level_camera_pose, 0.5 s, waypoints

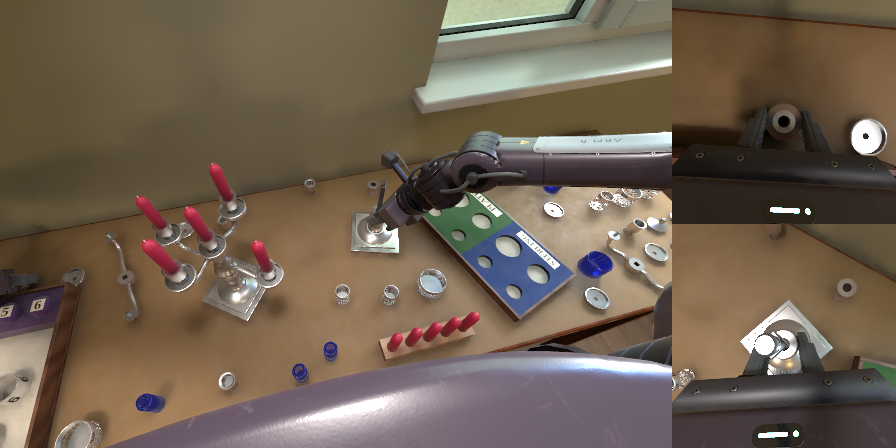R 96 582 414, -39 86 32, 64 0 77, 33. L -693 642 276, -12 86 49, 97 1 23, 42. Base. Camera 1439, 0 83 56, 100 0 0
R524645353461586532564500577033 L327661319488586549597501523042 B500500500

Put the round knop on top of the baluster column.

R524646353462587532564500577046 L327661319489586549598500522034 B500499500
